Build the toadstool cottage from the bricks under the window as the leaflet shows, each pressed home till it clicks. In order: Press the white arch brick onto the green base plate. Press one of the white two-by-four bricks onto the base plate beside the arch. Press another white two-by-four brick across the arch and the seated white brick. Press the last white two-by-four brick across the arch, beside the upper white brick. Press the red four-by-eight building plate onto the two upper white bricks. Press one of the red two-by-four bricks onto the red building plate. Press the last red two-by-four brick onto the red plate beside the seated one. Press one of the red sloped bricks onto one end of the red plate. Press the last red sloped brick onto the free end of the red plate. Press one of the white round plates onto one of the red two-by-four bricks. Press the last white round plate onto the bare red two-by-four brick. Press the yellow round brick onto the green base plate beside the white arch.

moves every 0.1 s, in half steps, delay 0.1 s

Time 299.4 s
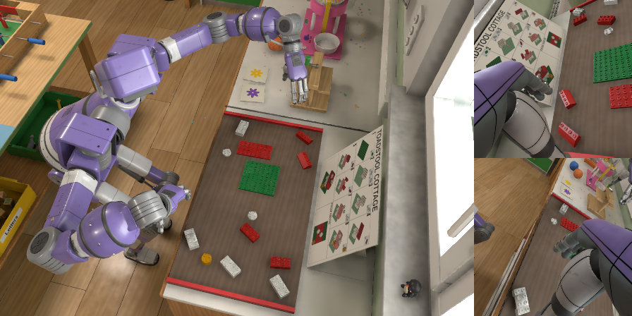C554 R459755393499600499532502595096t515488623i521606624m504606625r487607622e392742358 L552764520500600500471500596096t515512623i521394624m504394625r487393622e487740575

R499502497501496498500
R499502497501498498500
hold
R498502499500498500500
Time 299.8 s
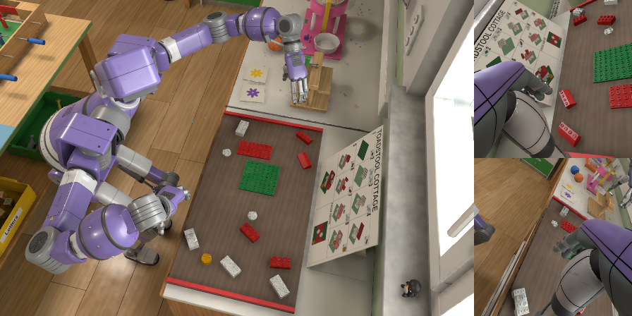C554 R459756392500600500531500595096t515488623i521606624m504606625r487607622e391741358 L552764520500600500471500596096t515512623i521394624m504394625r487393622e487740575

hold
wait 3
Ri501500500r500494501
Ri502500500m501500500r500467498
Rm502500500r502439474
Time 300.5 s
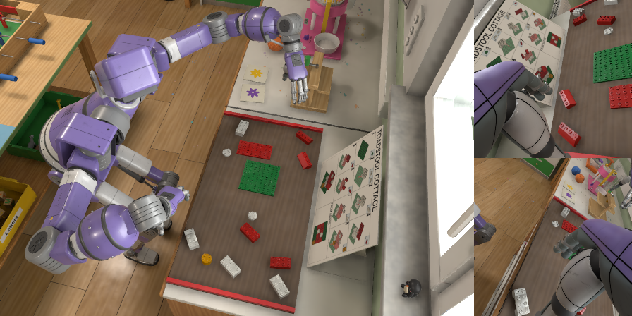C554 R459756392500600499530501596096t515488623i522605624m504606625r487602622e392742358 L552764520500600500471500596096t515512623i521394624m504394625r487393622e487740575

Ri502500500m502500500r502447453
Rr504474452
Rr501494475
hold
